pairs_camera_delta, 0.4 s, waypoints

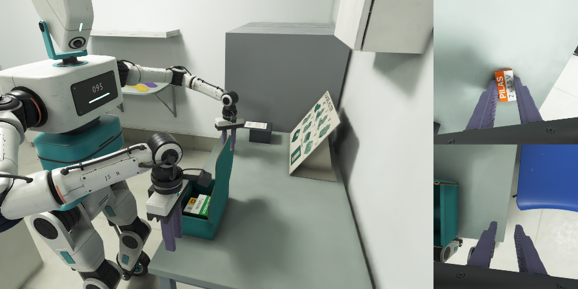R -108 239 666, 0 88 47, -27 45 -85, 32. L 59 23 1313, 0 88 47, -95 14 -27, 29. Base. Camera 650, 0 -88 -47

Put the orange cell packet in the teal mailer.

L: position x=-8 y=-10 z=-35 rotation rx=+0.0 ry=-2.2 rz=-1.2 grip=-14 | base forward=+0 left=+0 turn_left=+0.0
